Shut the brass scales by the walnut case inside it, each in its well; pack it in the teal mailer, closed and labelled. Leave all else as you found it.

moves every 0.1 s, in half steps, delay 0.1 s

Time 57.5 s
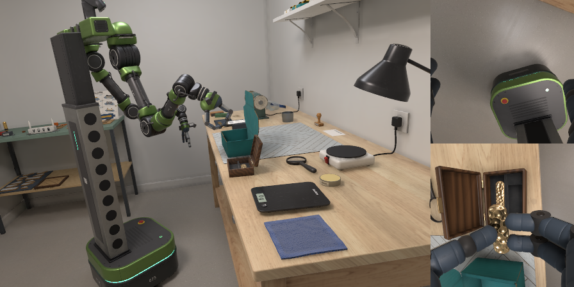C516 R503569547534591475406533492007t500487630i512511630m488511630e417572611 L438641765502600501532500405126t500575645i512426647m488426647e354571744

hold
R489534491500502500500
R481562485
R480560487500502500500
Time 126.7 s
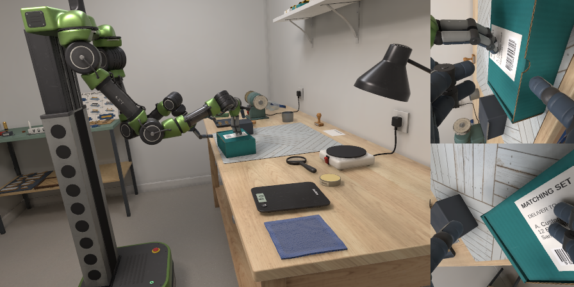C516 R525583623524582552466557425092t500449646i512560646m488556646e426567558 L489583610590541516460591493057t500538645i512463646m488464647e381580644

R470520496i500498500m500495501 L473476581502500485500
R485520500i500498500 L469474607504500484500
R490520501i500499500 L464474627504500484500
R495516504i500501501m500499500 L462472649503500482500
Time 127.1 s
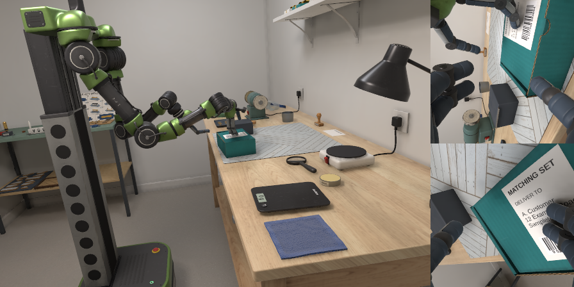C516 R521585622525582551466557425084t500449646i512552646m488550647e421570557 L484578628594531516470595495059t500539646i512462646m488463647e367582653

R495512506i500502501 L460472657503500482500
R495502506 L463474646502498485500
R493490504m500502500 L469480617503498489500
R486486502i500504501 L483488571
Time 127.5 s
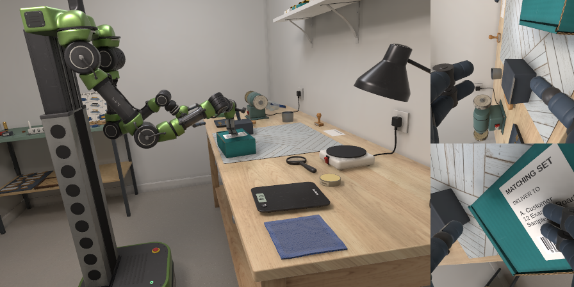C516 R520585622524583551466556425083t500449646i512550646m488549647e421571557 L478573654596522516478597496059t500539646i512462646m488463647e351581655

R476484497 L491494532
R460492493i500499500
R451500489i500497500
R458512491
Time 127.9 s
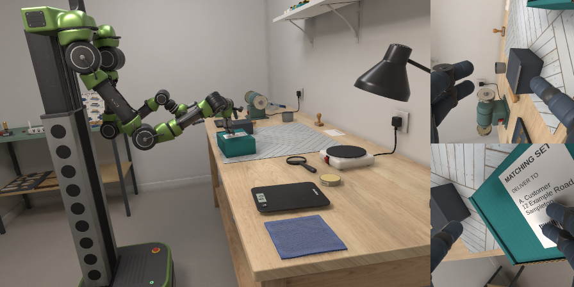C516 R515583622524582552465557425085t500449646i512552647m488550647e416573555 L477572658596521517479598496059t500539646i512462646m488463647e349580655

R474520495
R487520498
R494516500
Rm500501500
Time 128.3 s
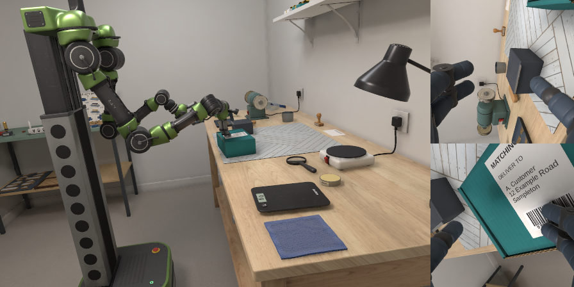C516 R512585621524582552466557425082t500449646i512548647m488548647e413574555 L477572658596521517479598496059t500539646i512462646m488463647e349580655

hold
Ri500505500m500504500
hold
Ri500506500m500505500
Ri500507500m500506500
hold
Ri500508500m500507500
R498500501i500509500
R496486499m500507500
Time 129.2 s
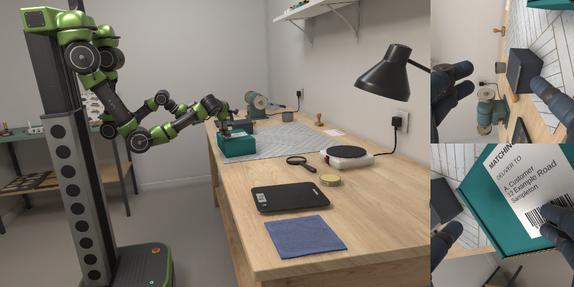C516 R511586621524583551466556425081t500449646i512547646m488548646e413574555 L477572658596521517479598496059t500539646i512462646m488463647e349580655

R494468495i500509500m500507500
R495450489i500507500
R496440480i500499500m500498500
R495440470i500495500m500496500
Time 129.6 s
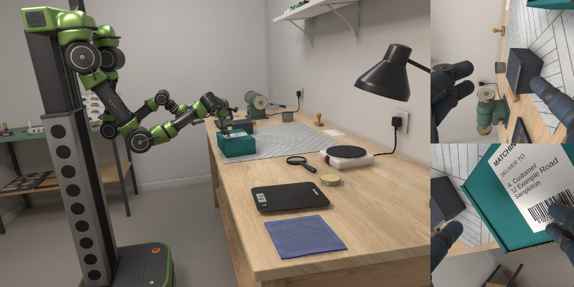C516 R511581620524582551465557425089t500449646i512556647m488554647e413574555 L477572658596521517479598496059t500539646i512462646m488463647e349580655

R497442455
R499440438
R498440421i500498500
R500438406
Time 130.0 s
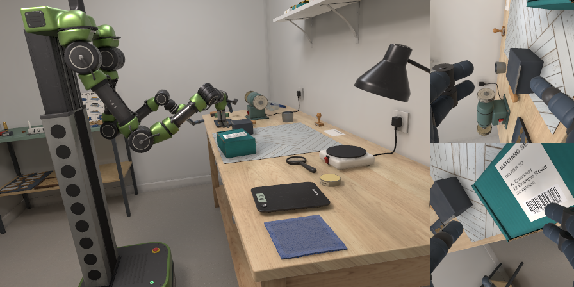C516 R511570611524582552465557426085t500449646i512551647m488551647e416573552 L477572658596521517479598496059t500539646i512462646m488463647e349580655

R500436394
R501436389
R499456419
hold
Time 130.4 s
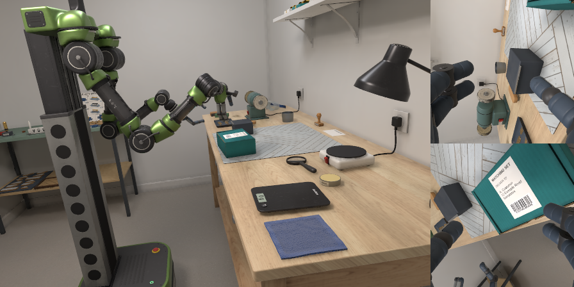C516 R511560596524582552466557426084t500449646i512550646m488551647e419572547 L477572658596521517479598496059t500539646i512462646m488463647e349580655

hold
hold
hold
R498498501
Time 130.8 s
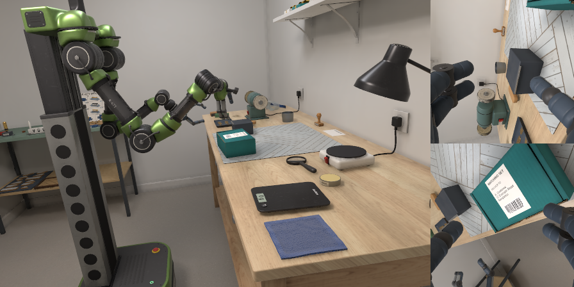C516 R511557590524582552466557425084t500449646i512550646m488551647e421571545 L477572658596521517479598496059t500539646i512462646m488463647e349580655

hold
hold
hold
hold
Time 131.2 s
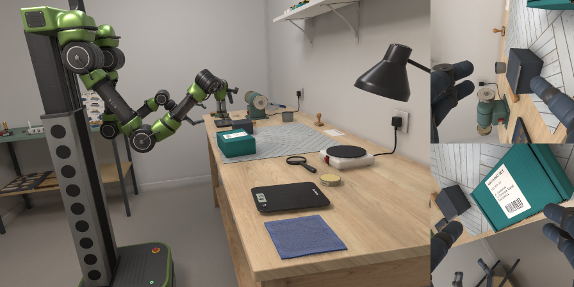C516 R511557590524582552466557425084t500449646i512550646m488551647e421571546 L477572658596521517479598496059t500539646i512462646m488463647e349580655

hold
hold
hold
hold
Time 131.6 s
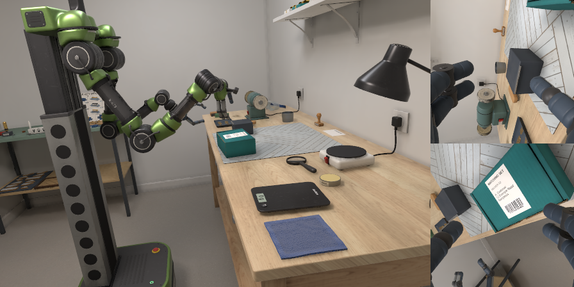C516 R511557590524582552465557425084t500449646i512550646m488551647e421571546 L477572658596521517479598496059t500539646i512462646m488463647e349580655

done
